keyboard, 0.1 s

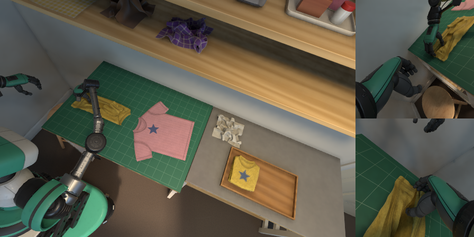R -489 986 648, -3 100 0, -93 -3 36, 63, tips 15 8 125, 21 86 126, 4 86 126, -13 86 122, -28 89 109. L -706 871 608, 13 98 12, -67 18 -72, 39, tips 15 -20 124, 21 -74 125, 4 -74 126, -12 -75 122, -28 -77 109. Base. Camera 1007, 10 87 48, 99 -12 0

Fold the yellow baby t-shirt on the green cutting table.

R> f2
